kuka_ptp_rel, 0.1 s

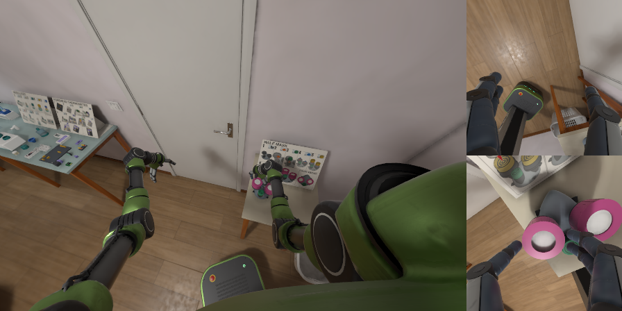R joints 20 8 77 34 -63 117, 537 -332 912, -2 -2 -100, -84 -55 2, 71, tips 0 -45 145, 12 43 147, -12 43 146. L joints 6 35 55 38 -71 110, 717 221 1031, 5 0 -100, 55 -84 3, 126, tips 0 75 145, 12 -74 147, -12 -74 147. Torso joints 833. Base. Camera 107 -23 1832, 59 -19 -79, -30 -95 0

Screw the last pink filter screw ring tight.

R: PTP_REL {A1 0.13, A2 2.63, A3 -3.66, A4 -0.27, A5 -7.07, A6 -9.85}
R: GRIP(71.1)
L: PTP_REL {A1 0.00, A2 -0.04, A3 0.08, A4 -0.01, A5 -0.03, A6 0.02}
